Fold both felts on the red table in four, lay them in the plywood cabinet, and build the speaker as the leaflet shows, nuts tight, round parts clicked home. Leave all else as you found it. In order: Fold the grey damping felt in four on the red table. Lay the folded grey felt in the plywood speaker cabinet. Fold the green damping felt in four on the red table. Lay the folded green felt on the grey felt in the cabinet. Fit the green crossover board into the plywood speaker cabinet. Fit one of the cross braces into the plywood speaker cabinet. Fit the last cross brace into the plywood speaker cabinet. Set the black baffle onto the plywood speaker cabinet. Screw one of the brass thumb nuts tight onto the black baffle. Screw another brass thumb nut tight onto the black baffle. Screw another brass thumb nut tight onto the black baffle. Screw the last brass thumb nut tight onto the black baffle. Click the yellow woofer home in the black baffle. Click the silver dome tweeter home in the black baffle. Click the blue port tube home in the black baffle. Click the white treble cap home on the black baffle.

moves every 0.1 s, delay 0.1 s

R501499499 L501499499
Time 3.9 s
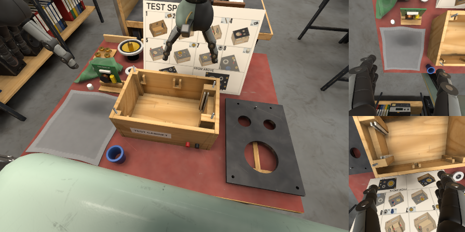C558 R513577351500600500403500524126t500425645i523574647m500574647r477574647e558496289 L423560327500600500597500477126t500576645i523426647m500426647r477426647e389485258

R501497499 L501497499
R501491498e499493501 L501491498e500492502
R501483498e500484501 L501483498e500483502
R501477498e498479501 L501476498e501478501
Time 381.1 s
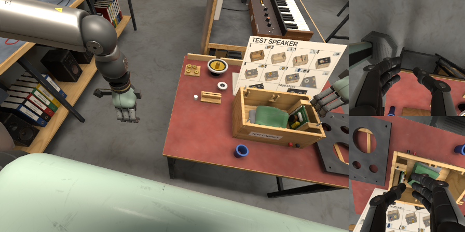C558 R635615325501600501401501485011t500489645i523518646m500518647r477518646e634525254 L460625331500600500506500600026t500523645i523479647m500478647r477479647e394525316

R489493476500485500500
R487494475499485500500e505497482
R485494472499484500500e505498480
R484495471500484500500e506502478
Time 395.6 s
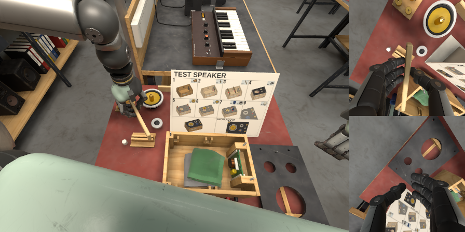C558 R617610291500600500430500428011t500489645i523518646m500518647r477518646e642528223 L465617329499600501588500548006t500513644i523489646m500488647r477488646e396523317

L524499473499514499500
L525499474499512500500
L526499475499511500500
L528499475500511499500
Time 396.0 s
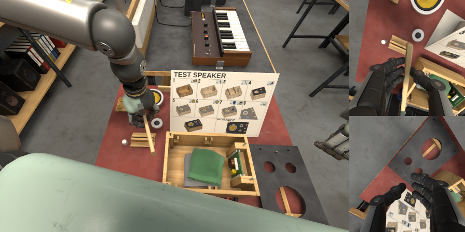C558 R616610291500600500430500428011t500489645i523518646m500518647r477518646e642528224 L476617318499600500596501528006t500513644i523489646m500488647r477488646e406520322

L528500476500511499500
L529500477500510500500e538492510
L530499479499510500500e541492507
L530499482499511500500e539495506
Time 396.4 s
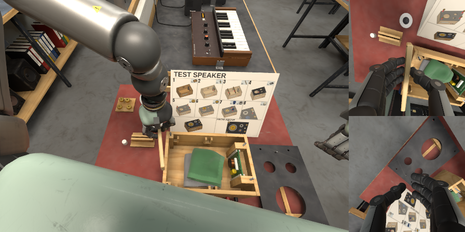C558 R616610291500600500430500428011t500489645i523518646m500518647r477518646e642528223 L489617308500600500599500513006t500513644i523489646m500488647r477488646e423516327

L531499484500510499500e539497504
L531500487500508499500t500483492i500511495m500513494r500511495
L533500489500505499500
L534501489500503499500
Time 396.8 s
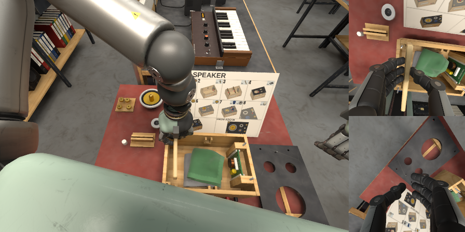C558 R616610291500600500430500428011t500489645i523518646m500518647r477518646e641528224 L503617302500600500600500499006t500513644i523489646m500489647r477488646e440514329

L536503490
L535504491500501500500
L533504492500502500500
L531504492e532502494
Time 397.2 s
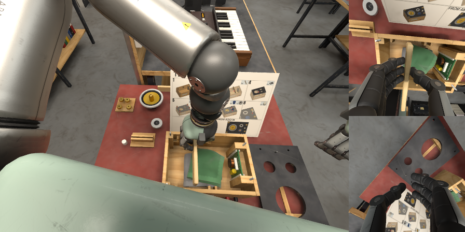C558 R616610291500600500430500428011t500489645i523518646m500518647r477518646e641528224 L519618298499600500600501496006t500513644i523489646m500489647r477488646e457516328

L526505494500501499500
L520506496
L516508497
L513509498
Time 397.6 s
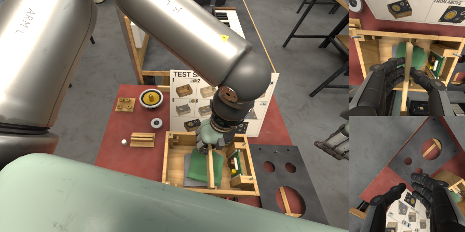C558 R616610291500600500430500428011t500489645i523518646m500518647r477518646e641528224 L530621295500600500600500495006t500513644i523489646m500489647r477488646e469518326

L508508499
L504506500
hold
L499500499
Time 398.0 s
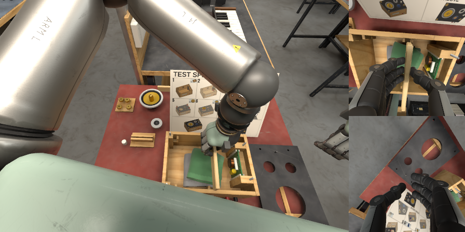C558 R616610291500600500430500428011t500489645i523518646m500518647r477518646e641528224 L534625295500600500600500495006t500513644i523489646m500489647r477488646e474520325

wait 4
L498499499
hold
hold
hold
L498500501
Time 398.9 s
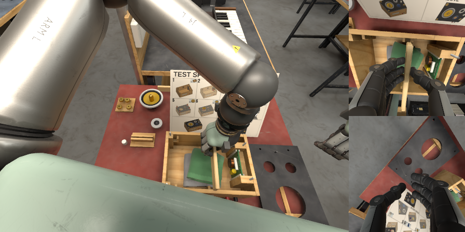C558 R616610291500600500430500428011t500489645i523518646m500518647r477518646e641528224 L534625295500600500600500495006t500513644i523489646m500489647r477488646e474521325

L498501502
L498502503
L497503503
L498503501500499500500
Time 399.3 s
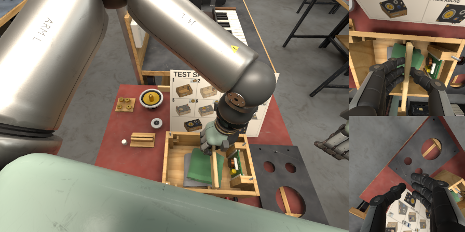C558 R616610291500600500430500428011t500489645i523518646m500518647r477518646e641528224 L534625297500600500600500495006t500513644i523489646m500489647r477488646e474521325

L499504500
L499504500
L499504499
L499504499
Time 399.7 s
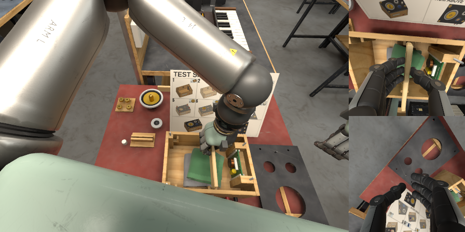C558 R616610291500600500430500428011t500489645i523518646m500518647r477518646e641528224 L533627297500600500600500496006t500513644i523489646m500489647r477488646e474522326

L498504499
L498503499
L499502499
hold
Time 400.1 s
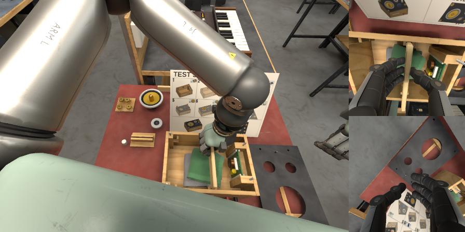C558 R616610291500600500430500428011t500489645i523518646m500518647r477518646e641528224 L533629297500600500600500496006t500513644i523489646m500489647r477488646e474524326

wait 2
L498500499
L498501499
L499502499
L499503499
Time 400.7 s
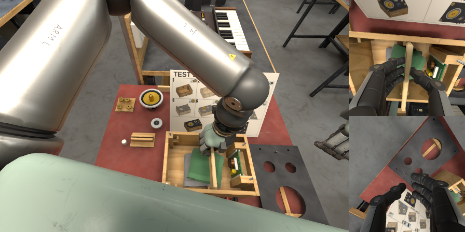C558 R616610291500600500430500428011t500489645i523518646m500518647r477518646e641528224 L533630297500600500600500496006t500513644i523489646m500489647r477488646e475524326

L499504499
L499505499
L498505499
L498504499
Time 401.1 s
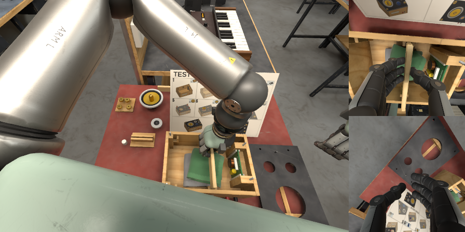C558 R616610291500600500430500428011t500489645i523518646m500518647r477518646e641528224 L533632297500600500600500496006t500513644i523489646m500489647r477488646e475526326

L499505499
L499506499
L499506498
L498506498
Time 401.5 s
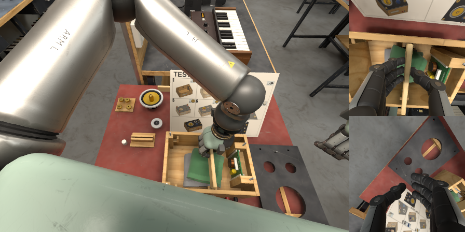C558 R616610291500600500430500428011t500489645i523518646m500518647r477518646e641528223 L533634297500600500600500496006t500513644i523489646m500489646r477489646e476527327

L498508498
L499510498
L499511498
L499509499
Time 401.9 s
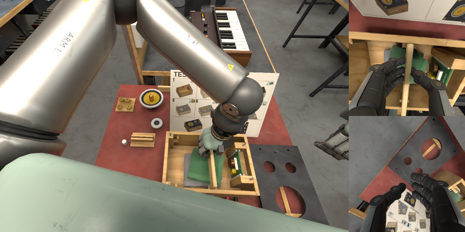C558 R616610291500600500430500428011t500489645i523518646m500518647r477518646e641528224 L534636297500600500600500496006t500513644i523490645m500490646r477489645e477529327

L499507499
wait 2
L499504499t500478490i500512496m500514494r500512496
L499502499t500467480i500518492m500520490r500518492
L499500499t500466478i500520491m500521489r500519491
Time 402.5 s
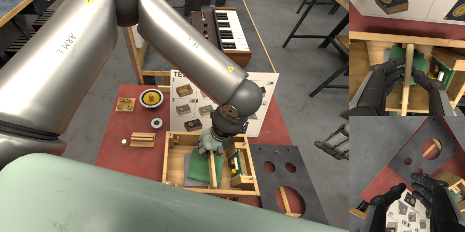C558 R616610291500600500430500428011t500489645i523518646m500518647r477518646e641528224 L533637297500600500600500496006t500513644i523490646m500490646r477489645e477529327

L499498499t500465478r500519491
L499497499501500499500
L499495499502500499500
L499494499503500500500
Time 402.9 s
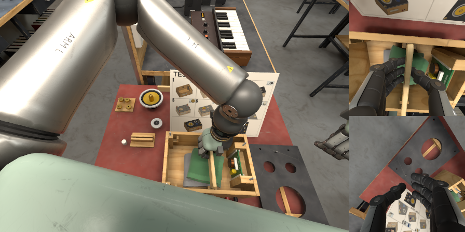C558 R616610291500600500430500428011t500489645i523518646m500518647r477518646e641528224 L533637297500600501600500496005t500513644i523490646m500490646r477489645e476529327

L499496498504500500500
L499497498504500500500
L499497499504500500500
L499497499504500499500
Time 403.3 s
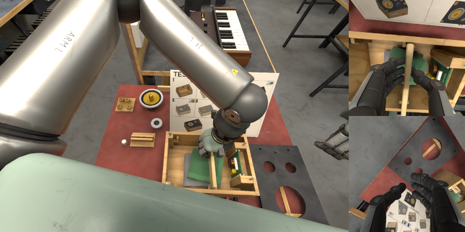C558 R616610291500600500430500428011t500489645i523518646m500518647r477518646e641528224 L533635297500600506600500496005t500513644i523490646m500490646r477489645e479527325

L498498499504500499500
L498499498503501500500
L499499498502501500500
L499499499501500500500
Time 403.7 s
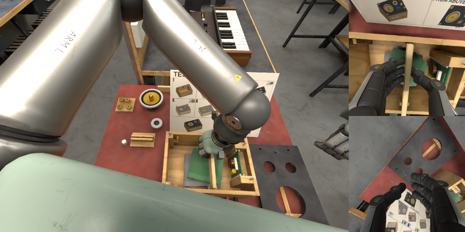C558 R616610291500600500430500428011t500489645i523518646m500518647r477518646e641528224 L533635297501599511600500495005t500513644i523490646m500490646r477490645e481526324

hold
hold
L499500499
L499501499
L499503499
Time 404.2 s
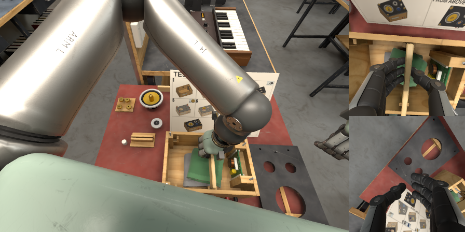C558 R616610291500600500430500428011t500489645i523518646m500518647r477518646e641528224 L533635297501599512600500495005t500513644i523490646m500490646r477490645e481525324

L499503500
L499503500
L498504499
L498504499
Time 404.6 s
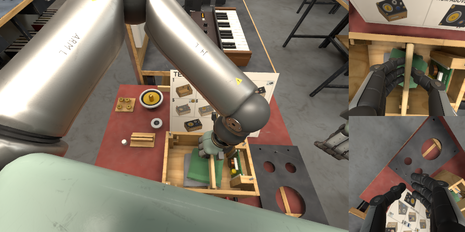C558 R616610291500600500430500428011t500489645i523518646m500518647r477518646e641528224 L533637297501599512600500495005t500513644i523490646m500490646r477490645e482527324

L499503499
L499503499e502500499
L499504499
L499504499
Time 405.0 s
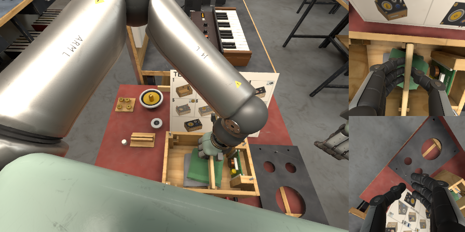C558 R616610291500600500430500428011t500489645i523518646m500518647r477518646e641528224 L533638297501599512600500495005t500513644i523490646m500490646r477490645e482527324

L499504499499500500500
L498503499
L498503500
L499502500
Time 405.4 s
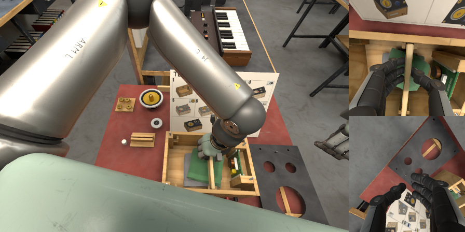C558 R616610291500600500430500428011t500489645i523518646m500518647r477518646e641528224 L533640297500599511600500495005t500513644i523490646m500490646r477490645e483529324

L499502499
hold
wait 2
L499500499
L499502499
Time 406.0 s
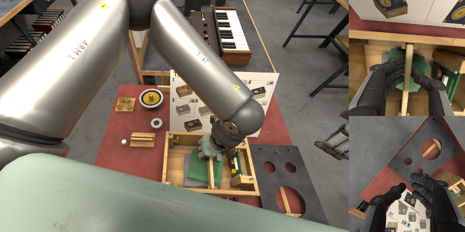C558 R616610291500600500430500428011t500489645i523518646m500518647r477518646e641528224 L533641297500599511600500495005t500513644i523490646m500490646r477490645e483529324

L499503499
L499503500
hold
L498501499
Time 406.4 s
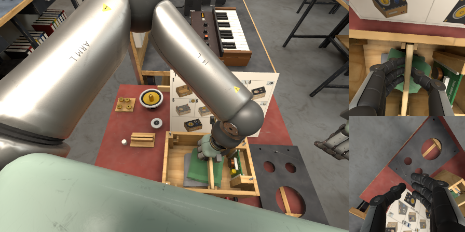C558 R616610291500600500430500428011t500489645i523518646m500518647r477518646e641528224 L533643297500599511600500495005t500513644i523490646m500490645r477490645e483530324

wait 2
Lt500481491i500511496m500511496r500510497
L498500500t500501500i500501500m500501500r500501500
Li500499500m500499500r500499500
L499500499
L499500499t500500499i500499500m500499500r500499500
Li500499500m500499500r500499500
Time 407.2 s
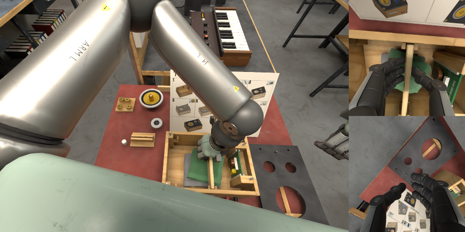C558 R616610291500600500430500428011t500489645i523518646m500518647r477518646e641528224 L533642297500599511600500495009t500515645i523488646m500488646r477488646e483530324

Lt500504500i500495500m500495500r500495500
L498495500499500500500t500506500i500492500m500493500r500493500
L499490500498500500500t500506500i500494500
L499483500496500500500t500503500
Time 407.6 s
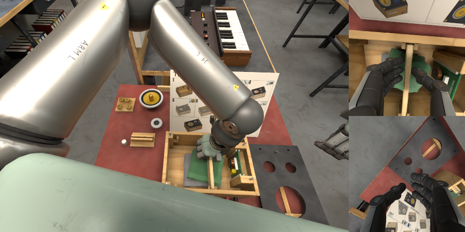C558 R616610291500600500430500428011t500489645i523518646m500518647r477518646e641528224 L533641297500600510600500495019t500519644i523483646m500483646r477483646e483530324

L499478500495500500500
L498475501494499500500i500499500r500499500
L498475501495499500500r500499500
L491475504497497500500r500500501
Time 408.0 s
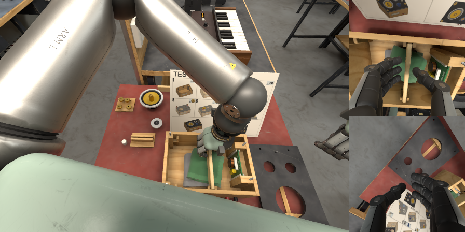C558 R616610291500600500430500428011t500489645i523518646m500518647r477518646e641528224 L533632297500600502600500496023t500521644i523480646m500481646r477480646e477526326

L482474506498495500500
L473476509499494500500
L467479512500494500500
L466484513500493500500e463488503
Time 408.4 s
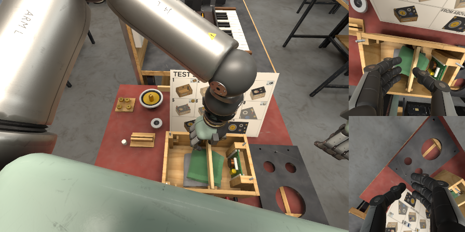C558 R616610291499600500430500428011t500489645i523518646m500518647r477518646e641528224 L524621301500600500600500503023t500521644i523480646m500481646r477480647e465520328

L467489514500491500500e464491502
L467493515500490501500
L465494516500490501500
L464495517500490500500
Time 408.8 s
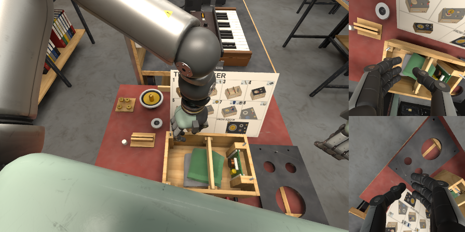C558 R616610291499600500430500428011t500489645i523518646m500518647r477518646e641528224 L510617307500600500599500517023t500521644i523480646m500481646r477480647e448516329

L463495519500489500500
L465496519500489500500
L467498520500489501500
L468499522500488501500e467502493
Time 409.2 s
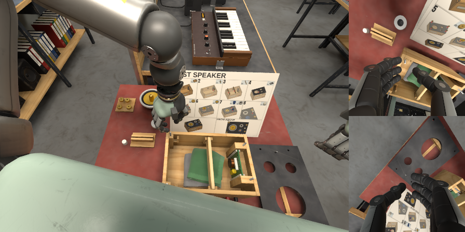C558 R616610291500600500430500428011t500489645i523518646m500518647r477518646e642528223 L495615316501600500594499533023t500521644i523480646m500481646r477480647e430517328

L469500524500485500500
L469500525501483500500
L468501527501483501500
L469502529500484501500
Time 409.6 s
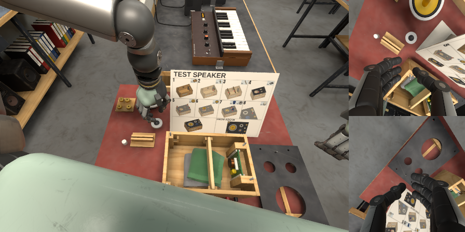C558 R616610291499600500430500428011t500489645i523518646m500518647r477518646e642528223 L482615327500600500584500554023t500521644i523480646m500481646r477480647e414519325

L471503531500484500500
L476503531501483500500
L480503531501483500500e492504497
L486503531501484500500
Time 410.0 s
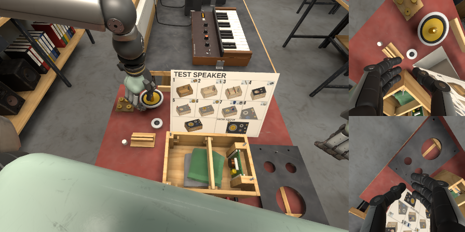C558 R617610291500600500430500428011t500489645i523518646m500518647r477518646e642528223 L471617341500600500568500573023t500521644i523480646m500481646r477480647e404523322

L492503531502484499500
L496506531503483497500
L498508533504484496500
L499511534504484496500
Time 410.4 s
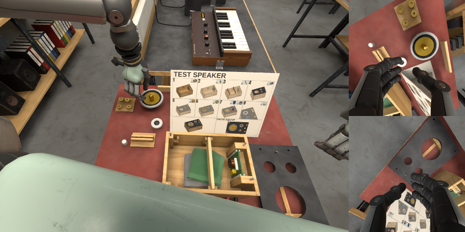C558 R616610291500600500430500428011t500489645i523518646m500518647r477518646e642528223 L468619355503600502548496588023t500521644i523480646m500481646r477480647e403525322

L500512535505484495500
L501514535505484495500e505510506
L501515534505485495500
L502515531505485495500
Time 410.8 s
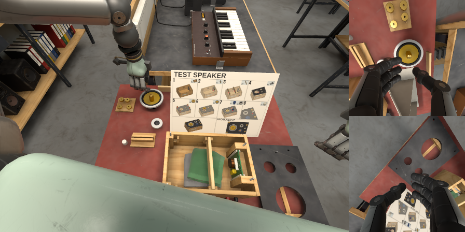C558 R616610291500600500430500428011t500489645i523518646m500518647r477518646e642528223 L468625371509599510525488596023t500521644i523480646m500481646r477480647e404530324

L502514527505485495500
L504514524504489496500
L508514521503495497500
L514514519503499498500
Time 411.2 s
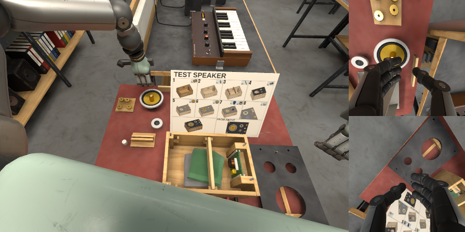C558 R616610291500600500430500428011t500489645i523518646m500518647r477518646e642528223 L470632383512598517506482598023t500521644i523480646m500481646r477480647e407536327

L518514518504500498500
L522514516503500498500
L524514514503500497500
L525513511503500497500
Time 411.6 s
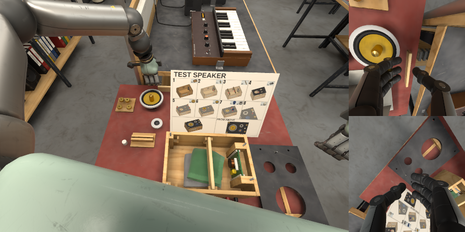C558 R616610291500600500430500428011t500489645i523518646m500518647r477518646e642528223 L479639391515597521505478598023t500521644i523480646m500481646r477480647e414540331

L523514509503500498500
L520512506503500498500
L518511504e518508505
L515511502e517506504
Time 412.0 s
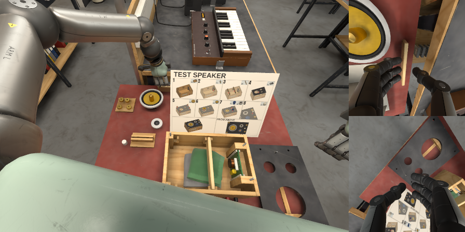C558 R616610291500600500430500428011t500489645i523518646m500518647r477518646e642528223 L489645395518595524504475597023t500521644i523480646m500481646r477480647e422546334

L514510502
L513510501
L513509501
L510508500
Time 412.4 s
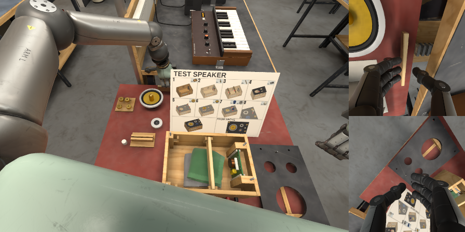C558 R616610291500600500430500428011t500489645i523518646m500518647r477518646e641528223 L495649397518595524504474597023t500521644i523480646m500481646r477480647e429548335

L507505499
L504502498
hold
hold
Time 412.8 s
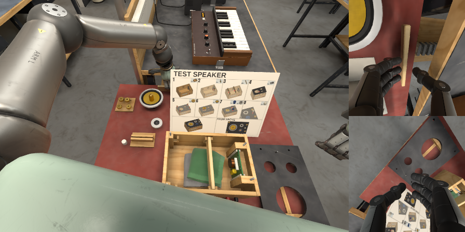C558 R616610291500600500430500428011t500489645i523518646m500518647r477518646e641528223 L499651397518595525504474597023t500521644i523480646m500481646r477480647e433550336

L499502500
L499504500
L500507499
L500508500
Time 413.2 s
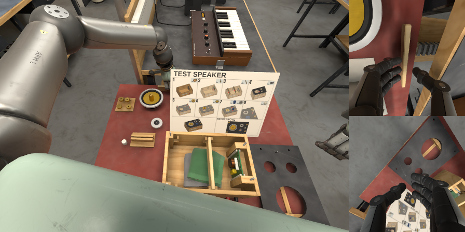C558 R616610291500600500430500428011t500489645i523518646m500518647r477518646e641528223 L499652397518595524504474597023t500521644i523480646m500481646r477480647e434550336

L500509500
L500509499
L500509498
L499508499
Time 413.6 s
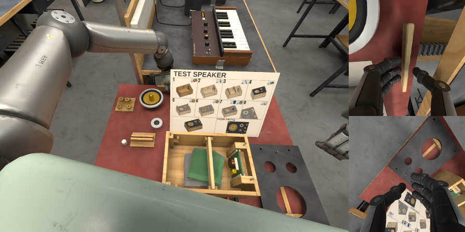C558 R616610291500600500430500428011t500489645i523518646m500518647r477518646e641528223 L499657397518595524504474597023t500521644i523480646m500481646r477480647e435553336

L498507500
L499507499
L499506499
L499504499
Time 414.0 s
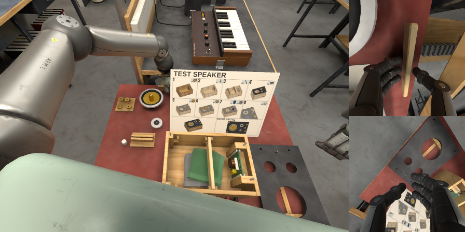C558 R616610291500600500430500428011t500489645i523518646m500518647r477518646e642528223 L499660397518595524504474597023t500521644i523480646m500481646r477480647e436556336

hold
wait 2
Lt500498500i500503500m500502500r500504500
Lt500496500i500505500m500504500r500505500
Lr500505499
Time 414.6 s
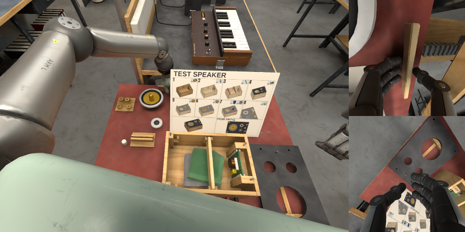C558 R616610291500600500430500428011t500489645i523518646m500518647r477518646e642528223 L499661397518595525504474597022t500521644i523481646m500481646r477481647e436556336

Lt500496500i500505500m500504500r500506499
Lt500496500i500505500m500504500r500505500
Lt500496500i500505500m500504500
Lt500501500i500501500m500504500r500504500
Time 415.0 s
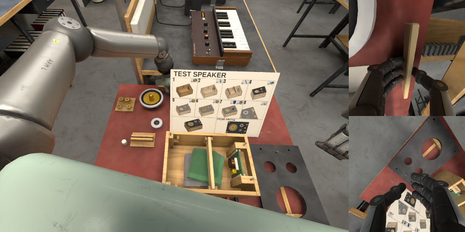C558 R616610291500600500430500428011t500489645i523518646m500518647r477518646e642528223 L499661397518595525504474597013t500517644i523486647m500486646r477488646e436556336

Lm500504500r500500499
Lt500501500i500499500m500504500r500499500
Lm500502500r500499500
Lt500487495i500507498m500505498r500507498
